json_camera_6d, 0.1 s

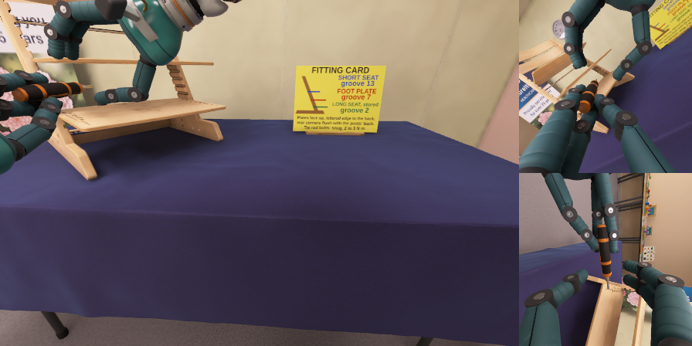R -238 -137 295, -87 44 23, -49 -80 -34, 49, tips 0 -34 145, 12 33 147, -12 33 146. L -263 -80 273, 0 -46 89, 71 63 33, 0, tips 0 -9 148, 12 -37 158, -12 -13 157. Base. Head -46 26. Camera 271, 0 -90 -44
{"right": {"position": [-0.238, -0.137, 0.295], "rotation": [-0.031, 0.410, -0.912, -0.493, -0.799, -0.343], "gripper": 0.049, "thumb": [0.000, -0.034, 0.145], "index": [0.012, 0.033, 0.147], "middle": [-0.012, 0.033, 0.146]}, "left": {"position": [-0.263, -0.080, 0.273], "rotation": [0.709, -0.625, -0.327, 0.705, 0.629, 0.327], "gripper": 0.000, "thumb": [0.000, -0.009, 0.148], "index": [0.012, -0.037, 0.158], "middle": [-0.012, -0.013, 0.157]}, "base": [0.000, 0.000, 0.000], "head": [-0.801, 0.450]}

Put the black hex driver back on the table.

{"right": {"position": [-0.257, -0.128, 0.300], "rotation": [-0.033, 0.411, -0.911, -0.492, -0.800, -0.343], "gripper": 0.050, "thumb": [0.000, -0.034, 0.145], "index": [0.012, 0.033, 0.147], "middle": [-0.012, 0.033, 0.146]}, "left": {"position": [-0.263, -0.081, 0.273], "rotation": [0.709, -0.625, -0.327, 0.706, 0.629, 0.327], "gripper": 0.000, "thumb": [0.000, -0.046, 0.115], "index": [0.012, 0.027, 0.139], "middle": [-0.012, -0.013, 0.157]}, "base": [0.000, 0.000, 0.000], "head": [-0.800, 0.450]}
